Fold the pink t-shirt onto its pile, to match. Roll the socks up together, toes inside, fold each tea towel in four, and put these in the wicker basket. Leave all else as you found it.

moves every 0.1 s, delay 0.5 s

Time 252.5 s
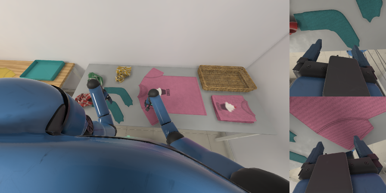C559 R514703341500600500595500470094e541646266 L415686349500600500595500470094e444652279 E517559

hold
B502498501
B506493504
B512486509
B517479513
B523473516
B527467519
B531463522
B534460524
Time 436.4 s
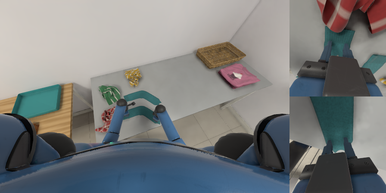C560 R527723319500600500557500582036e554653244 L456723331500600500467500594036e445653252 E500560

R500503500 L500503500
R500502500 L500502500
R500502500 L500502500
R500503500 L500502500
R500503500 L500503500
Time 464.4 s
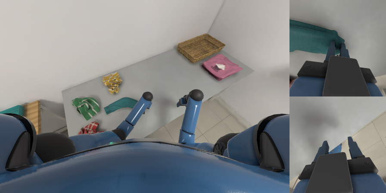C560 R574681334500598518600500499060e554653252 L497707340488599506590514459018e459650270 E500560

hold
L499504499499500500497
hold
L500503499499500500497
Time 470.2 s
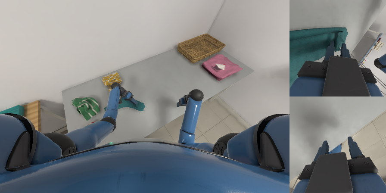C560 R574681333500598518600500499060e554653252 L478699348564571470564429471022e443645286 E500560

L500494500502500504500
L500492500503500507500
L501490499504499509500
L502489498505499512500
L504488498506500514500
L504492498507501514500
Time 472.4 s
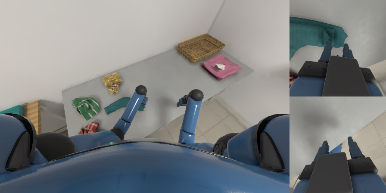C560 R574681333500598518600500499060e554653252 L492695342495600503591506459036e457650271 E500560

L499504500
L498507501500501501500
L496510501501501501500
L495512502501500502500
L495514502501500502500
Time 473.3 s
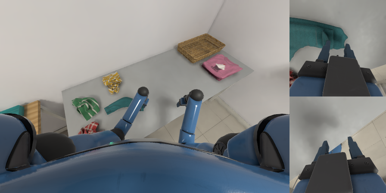C560 R574681333500598518600500499060e554653252 L491699342492600504590509458044e457650270 E500560

L499502500
hold
hold
hold
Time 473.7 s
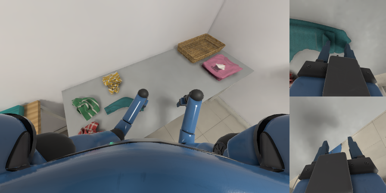C560 R574681333500598518600500499060e554653252 L490704342489599505590512458044e457650270 E500560

hold
L500500500
L500501500
L500502500
L500503500
L499503500
L499503500
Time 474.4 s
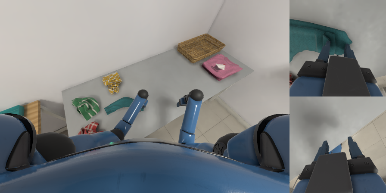C560 R574681333500598518600500499060e554653252 L489705343489599505590512458044e457650270 E500560

L499504500
hold
hold
hold
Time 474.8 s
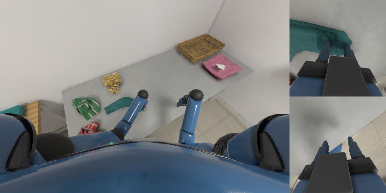C560 R574681333500598518600500499060e554653252 L489706343489599505590512458044e457650270 E500560

L499504500499500501497
hold
hold
L499503500
L499503500500500500497
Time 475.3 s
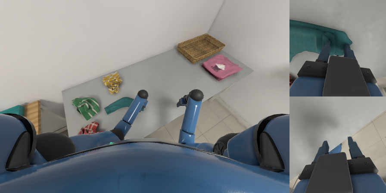C560 R574681334500598518600500499060e554653252 L489706343489599505590512458044e457650270 E500560

L499503499500500500497
hold
L500503499500500501497
hold
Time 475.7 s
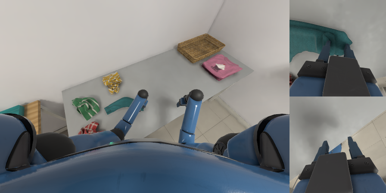C560 R574681334500598518600500499060e554653252 L489706343489599505590512458041e457650271 E500560

L500503499500500500497
hold
L499503499499500500497
hold
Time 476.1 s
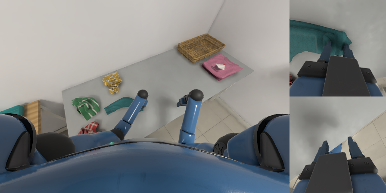C560 R574681334500598518600500499060e554653252 L489706343489599505590513458036e457650270 E500560

L500503499499500500497
hold
L500503499500500500497
hold
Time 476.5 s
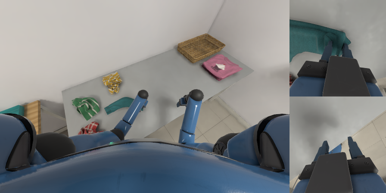C560 R574681334500598518600500499060e554653252 L489706343489599506590513458031e457650270 E500560

L500503499499500500497
hold
L500503499499500500497
hold
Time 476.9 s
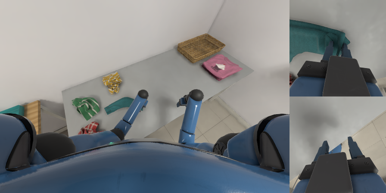C560 R574681334501598518600500499060e554653252 L489706343488599506590513459026e457650270 E500560

L500503499500500499497
hold
L500503499499501500497
hold
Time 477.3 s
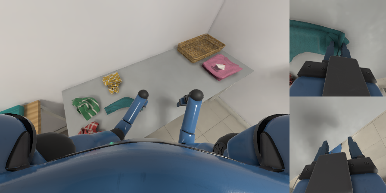C560 R574681334500598518600500499060e554653252 L489706343488599505590513459022e457650270 E500560

L500503499499500500497
hold
L500503499500500499497
hold
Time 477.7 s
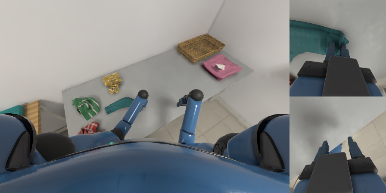C560 R574681334501598518600500499060e554653252 L489706343488599506590513458017e457650270 E500560

L499503499499500500497
hold
L500503499499500500497
hold
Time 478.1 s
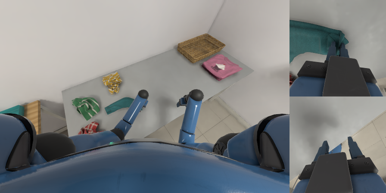C560 R574681334500598518600500499060e554653252 L489706343488599506590513458014e457650270 E500560

L500503499499500499497
hold
L499503499500500500497
hold
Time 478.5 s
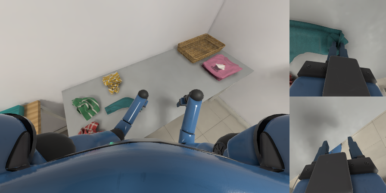C560 R574681334500598518600500499060e554653252 L489706343488599506590513458010e457650270 E500560

hold
hold
hold
L500501499
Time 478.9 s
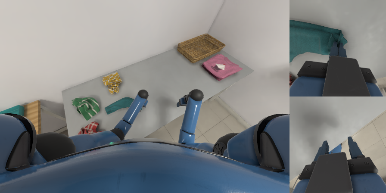C560 R574681334500598518600500499060e554653252 L489706343489599506590513458004e457650270 E500560

L500498499
hold
L499500500
hold
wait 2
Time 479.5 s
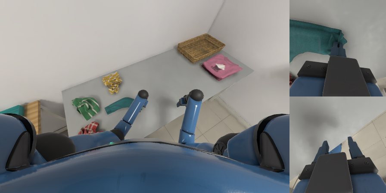C560 R574681333500598518600500499060e554653252 L489706343488599505590513458004e457650270 E500560

L500498500499500498500
L499495500498500496500
L499493501497500493500
L498491501496500491500
L497490502494500488500
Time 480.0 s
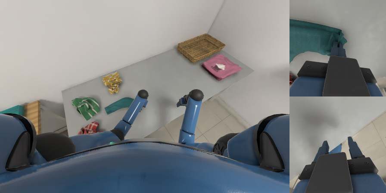C560 R574681334500598518600500499060e554653252 L489706343489599505590512458004e457650270 E500560

L496490502493500486500
L494493502493500485500
L494495503494500485500
L493496503493500485500
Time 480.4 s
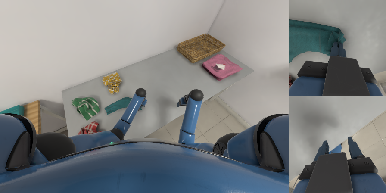C560 R574681333500598518600500499060e554653252 L489703343498600501591502458004e455650270 E500560

L492497503493500485500
L492497503493500485500
L493497504493500485500
L492499504493500485500
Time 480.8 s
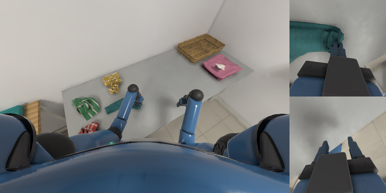C560 R574681333500598518600500499060e554653252 L487699344520598491588478459004e452650273 E500560

L492501503493500485500
L492504503493500485500
L492506504494499485500
L492506503495499487500
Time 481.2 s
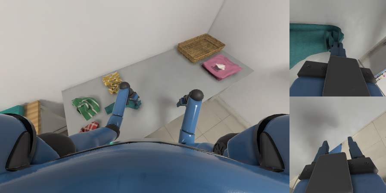C560 R574681333500598518600500499060e554653252 L483698346542589480581454463004e448648278 E500560

L494506502495500490500
L496505502496500493500
L497503502498500495500
hold
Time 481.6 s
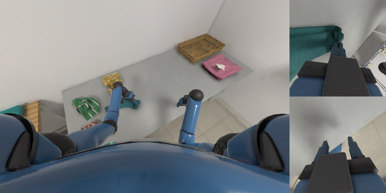C560 R574681333500598518600500499060e554653252 L479700347563572472566431470003e444646284 E500560

hold
L500500499
hold
hold
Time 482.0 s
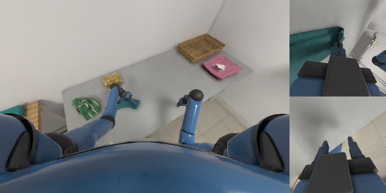C560 R574681333500598518600500499060e554653252 L478702348570564468558423473003e442643290 E500560

hold
L499500500
L496501501
L494502502
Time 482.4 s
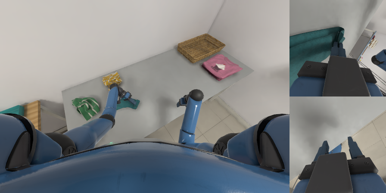C560 R574681333500598518600500499060e554653252 L478702348570564468558423473003e442643290 E500560

L495502502
hold
hold
hold
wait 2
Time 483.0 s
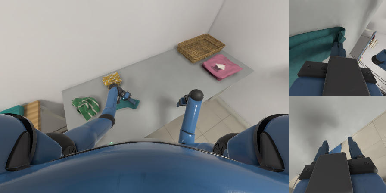C560 R574681333500598518600500499060e554653252 L476703349570564468558423473003e441643291 E500560

L499498500500500500518
L498496501
L497494502
L495494503
L493495503
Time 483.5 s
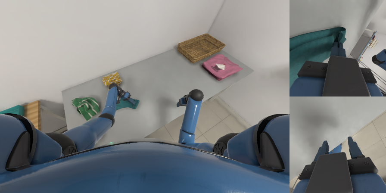C560 R574681333500598518600500499060e554653252 L476703349570564468558423473003e441642291 E500560

L492495503
L492494503
L492494503
L495496502
